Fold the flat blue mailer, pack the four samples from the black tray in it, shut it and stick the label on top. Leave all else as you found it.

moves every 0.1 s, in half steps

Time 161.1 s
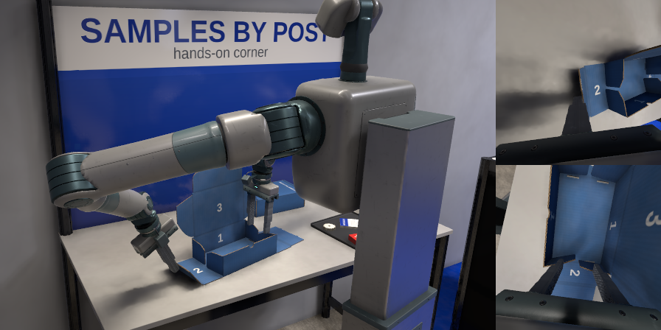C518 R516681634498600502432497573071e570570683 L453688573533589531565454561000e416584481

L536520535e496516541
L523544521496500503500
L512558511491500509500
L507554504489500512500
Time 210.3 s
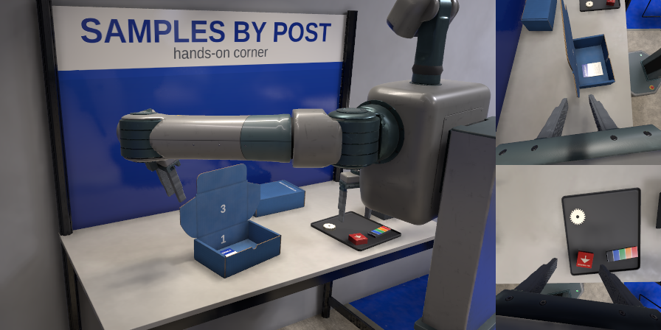C518 R604675645499600500593501537101e676570667 L450639596527593527568501426050e450564495

R546502499
R520500497499502497500
hold
R501498498
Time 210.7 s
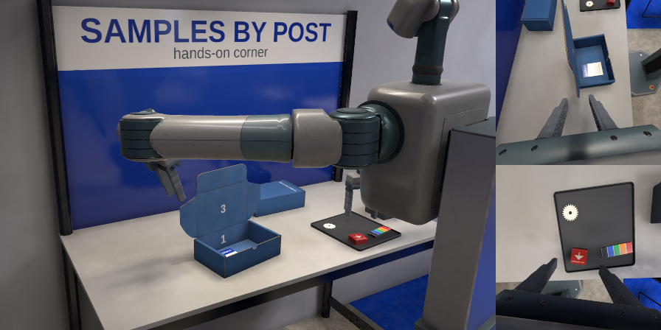C518 R608675645500600500593500536101e681570665 L450639596527593526568501426050e450564495

hold
hold
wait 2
R499498497
hold
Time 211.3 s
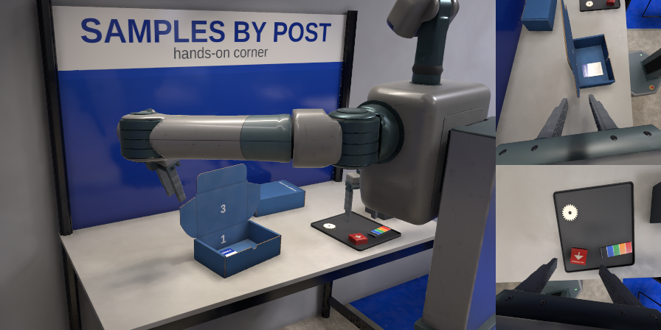C518 R608675645500600500593500536101e681570665 L450639596527593527568501426050e450564495

hold
hold
R502500496
hold
hold
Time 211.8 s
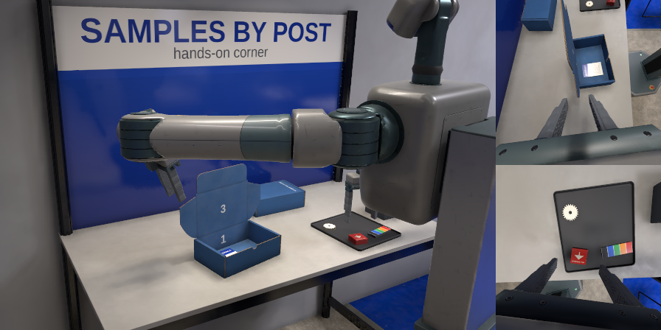C518 R608675645500600500593500536101e681570665 L450639596527593526568501426050e450564495

R500514500500498500497
R499532502
R499558506502498501497
R498574508502496501497
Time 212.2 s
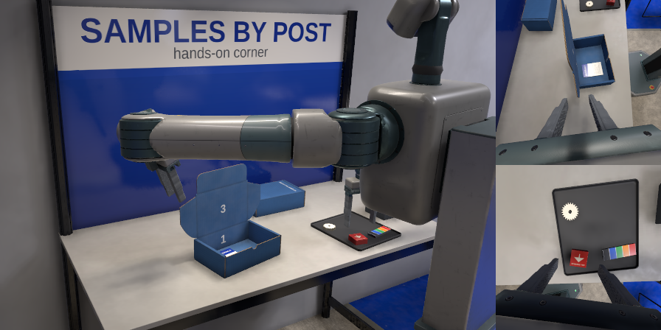C518 R608680646500600500593500536096e679572666 L450639596527593527568501426050e450564495

R500578504502498501497
R499572502500498500497
R500556500499500502497
R501540498499500502497
